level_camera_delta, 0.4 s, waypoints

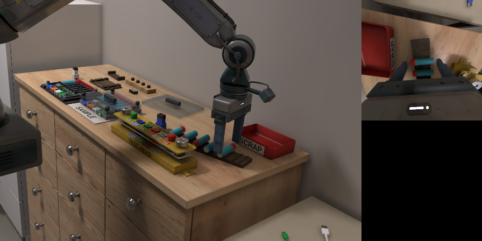R 144 396 892, 0 100 0, -59 0 -81, 79. Base. Camera 1336, 3 36 93, 100 -7 0

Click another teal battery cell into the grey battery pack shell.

R500504500500499500460 B500500500
